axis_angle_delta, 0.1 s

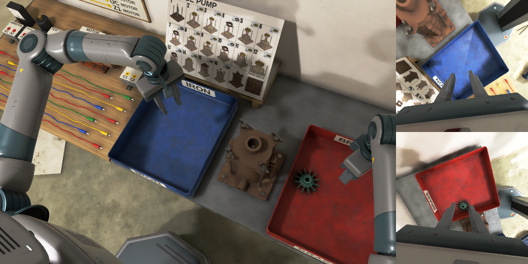R 669 -426 1091, -1 1 -100, -94 34 1, 42. L 580 124 1088, 0 0 -100, -94 35 -1, 42. Base. Camera 272 -333 1980, 28 33 -90, 57 -81 -12

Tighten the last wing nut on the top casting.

right position: 0.2 -0.3 -0.3; rotation: -0.77 -0.61 0.19 0.5
left position: 0.0 0.0 0.0; rotation: -0.08 0.80 -0.60 0.1
base: 0.0 0.0 0.0
